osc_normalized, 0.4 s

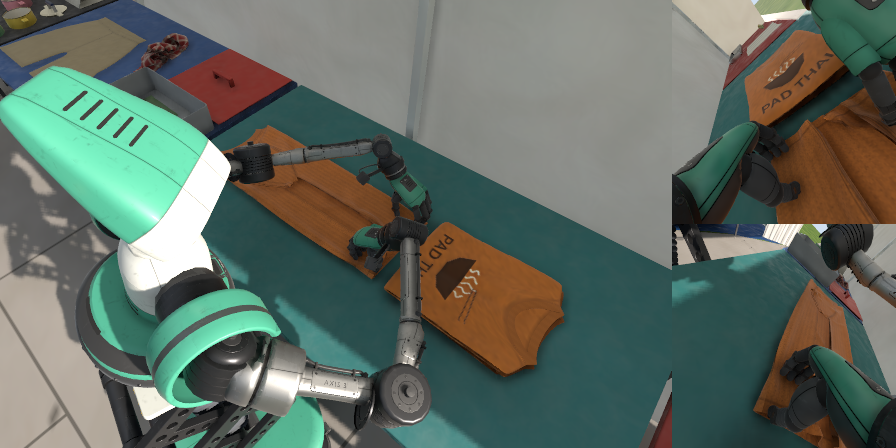R 467 -61 18, 0 -1 -100, -23 97 -1, 47, tips 15 16 124, 20 78 125, 4 78 125, -12 78 122, -28 80 109. L 644 -11 18, 1 0 -100, -25 97 0, 46, tips 15 -16 125, 21 -77 126, 4 -78 125, -13 -78 122, -27 -80 109. Base. Camera 102 -537 902, 32 55 -77, 83 -56 -5

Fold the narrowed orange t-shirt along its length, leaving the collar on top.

[-0.009, 0.029, -0.006, 0.000, 0.000, 0.000, 0.50, -0.007, 0.031, 0.000, 0.006, -0.042, 0.004, -0.005, -0.053, -0.005, 0.000, -0.052, 0.001, 0.000, -0.049, 0.000, -0.012, 0.033, -0.005, 0.000, 0.000, 0.000, 0.36, 0.000, -0.053, 0.001, 0.000, 0.049, 0.001, 0.003, 0.047, 0.002, 0.000, 0.053, 0.000, 0.000, 0.049, 0.000, 0.000, 0.000, 0.000]
